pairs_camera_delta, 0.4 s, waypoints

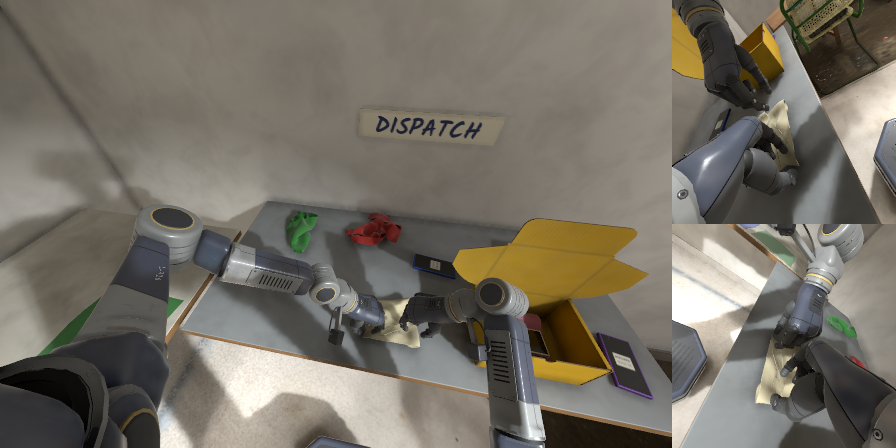R 202 273 620, 0 74 67, -92 -26 29, 17, tips 15 25 124, 15 69 125, 7 44 74, -10 40 66, -21 39 59. L 83 291 658, 0 74 67, -100 2 -2, 15, tips 15 -26 125, 15 -67 125, 7 -44 74, -10 -40 66, -22 -39 60. Base. Head 10 42. Camera 682, 0 -74 -67

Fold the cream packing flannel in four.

R: position x=-1 y=+3 z=+4 rotation rx=+0.0 ry=-0.4 rz=-0.3 grip=+1 thumb thumb_x=+0 thumb_y=+0 thumb_z=+0 index index_x=+0 index_y=+0 index_z=+0 middle middle_x=+0 middle_y=+0 middle_z=+0 ring ring_x=+0 ring_y=+0 ring_z=+1 little little_x=+0 little_y=+0 little_z=+0 | L: position x=+2 y=+6 z=+5 grip=-1 thumb thumb_x=+0 thumb_y=+0 thumb_z=-1 index index_x=+1 index_y=+0 index_z=+0 middle middle_x=+0 middle_y=+0 middle_z=-1 ring ring_x=+0 ring_y=+0 ring_z=-1 little little_x=+0 little_y=+0 little_z=+0 | base forward=+0 left=+0 turn_left=+0.0
